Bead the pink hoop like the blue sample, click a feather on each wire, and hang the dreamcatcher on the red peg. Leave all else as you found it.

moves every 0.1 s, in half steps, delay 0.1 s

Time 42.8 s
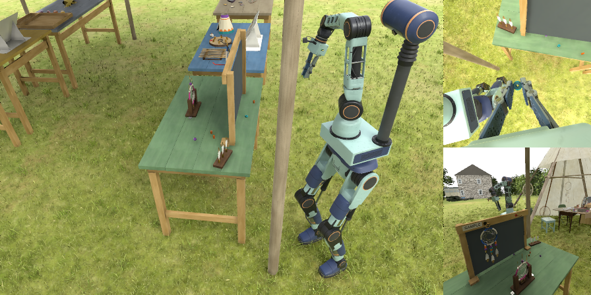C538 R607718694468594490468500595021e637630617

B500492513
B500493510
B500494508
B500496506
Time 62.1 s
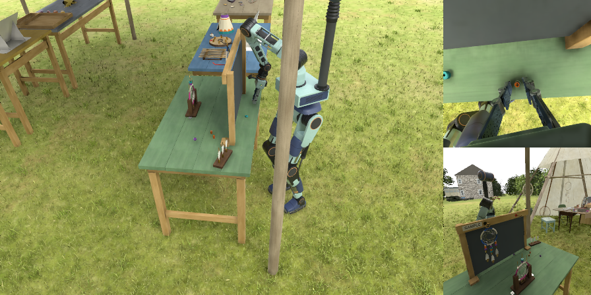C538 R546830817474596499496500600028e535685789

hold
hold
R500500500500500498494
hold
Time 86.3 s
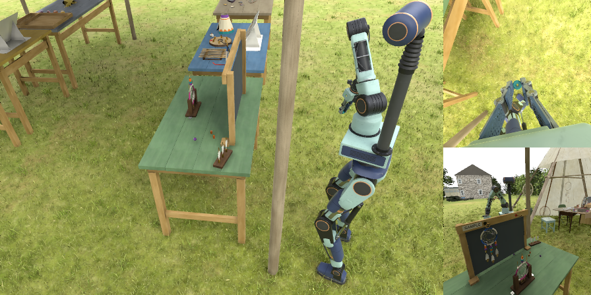C538 R681794709488594532594500535021e660650659

B476542445
B476542444
B476542444
B476541445
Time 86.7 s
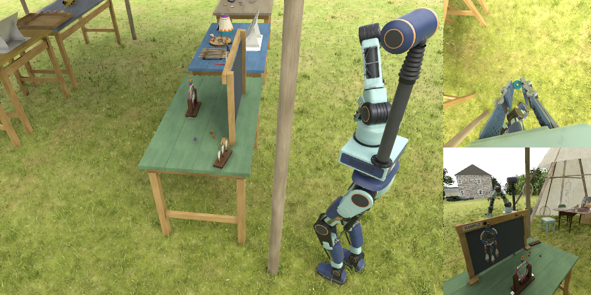C538 R698794685493594533598500519021e668650640

B476541445
B476542444
B476543444
B475544443
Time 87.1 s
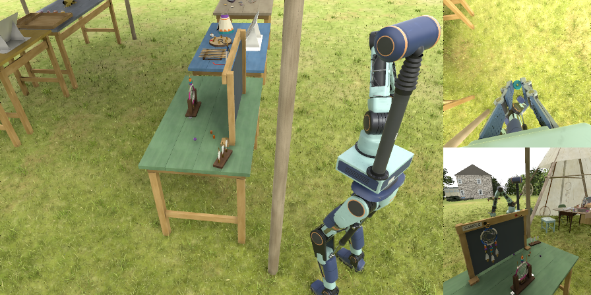C538 R710794660499594534600500502021e673650619

B475542444
B476542444
B476543442
B476543443
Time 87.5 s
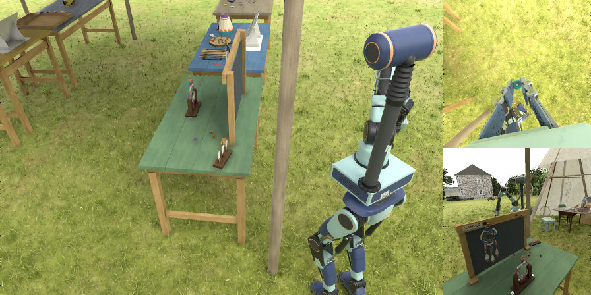C538 R718794631505594534599500485021e674650598

B475543443
B475542445
B476542445
B476543444
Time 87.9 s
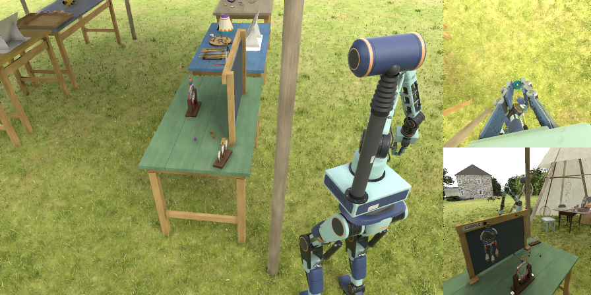C538 R720794602511594532595500468021e672650577

B476542445
B476541445
B477540445
B477541445
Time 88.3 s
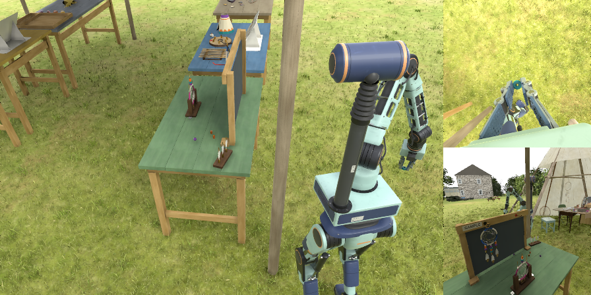C538 R718794574516594530588500453021e666650557

B476541446
B476541446
B476540446
B477540447
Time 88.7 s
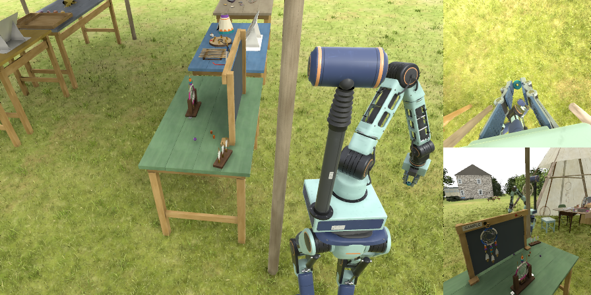C538 R711794547521594527579500439021e658650539

B478539449
B478538450
B478538449
B478537451
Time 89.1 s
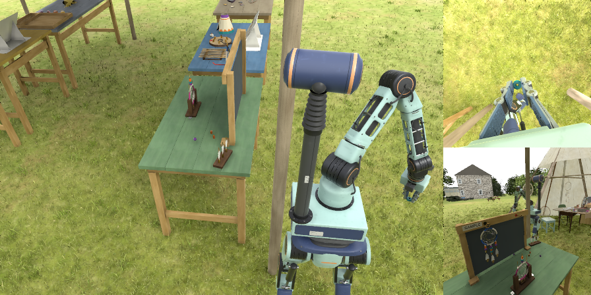C538 R701794523525594524569500427021e647650523

B479537452
B479536452
B480535453
B480534454
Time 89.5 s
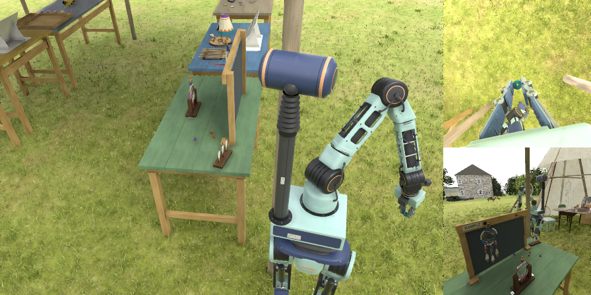C538 R688794501528594520557500418021e634650510

B480533456
B480533456
B481532457
B482530459
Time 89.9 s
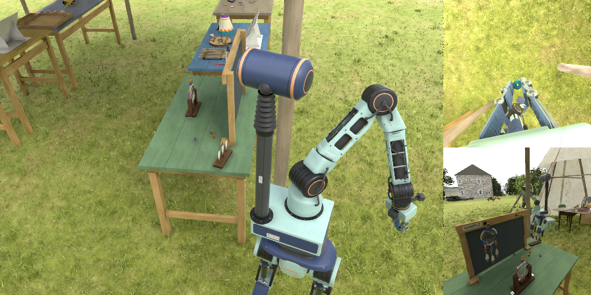C538 R673794484530594516546500411021e622650500

B483530460
B483530461
B483529462
B483527463
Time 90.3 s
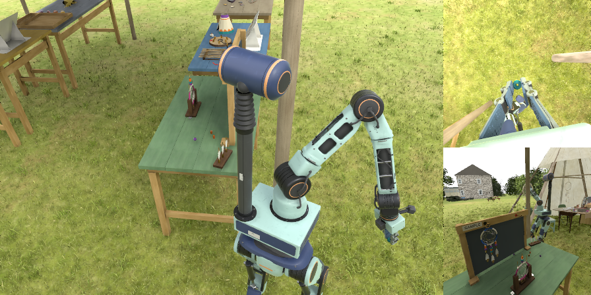C538 R658794470532594512535500406021e609650492

B484526465
B485525466
B486524468
B486523469
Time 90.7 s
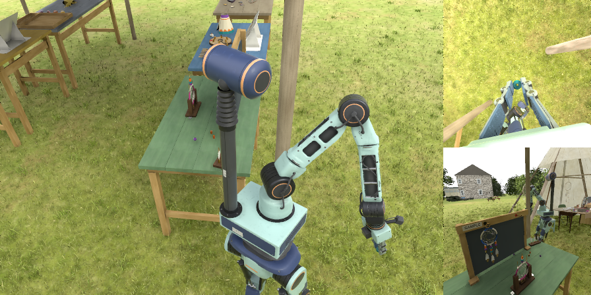C538 R644794460533594508525500403021e598650487

B486522470
B487521472
B488520474
B489519475
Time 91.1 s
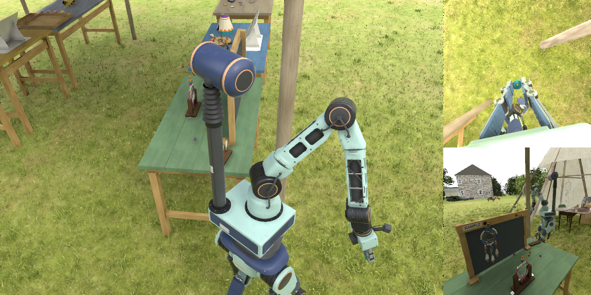C538 R631794452534594505516500401021e588650483

B489518476
B490516478
B491515480
B491514481
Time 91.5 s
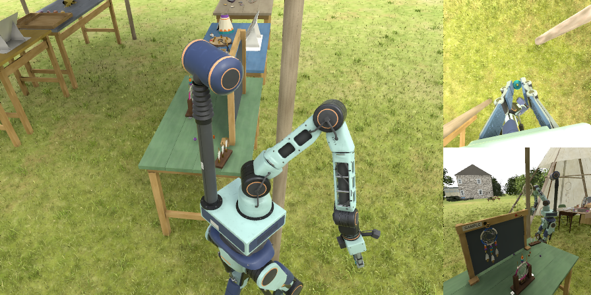C538 R620794447534594503509500400021e579650481

B492513482
B493511484
B493510486
B494509488
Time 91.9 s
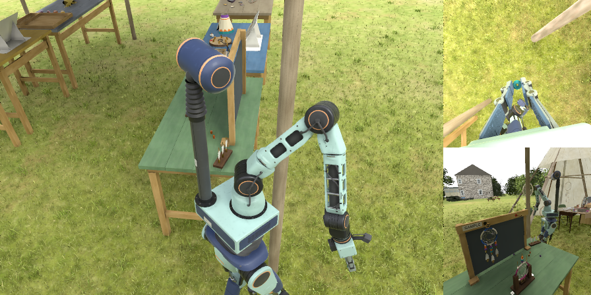C538 R612794443534594501504500400021e574650480

B495508489
B496507491
B497506492
B497505494
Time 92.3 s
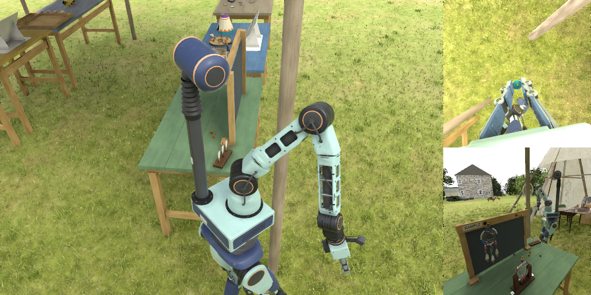C538 R607794442534594500501500400021e570650479

B498503496
B499502498
hold
hold
